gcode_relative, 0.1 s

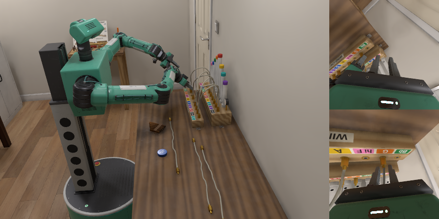R 667 271 91, 66 26 -70, -35 94 1, 24. L 583 394 195, 71 7 -70, 48 69 55, 26. Base. Camera 452 -1503 921, 1 87 -49, 100 -5 -6

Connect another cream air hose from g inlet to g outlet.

T1 G91 G1 X-0.3 Y-0.1 Z-0.1 A0.0 B0.0 C0.0 S7.1
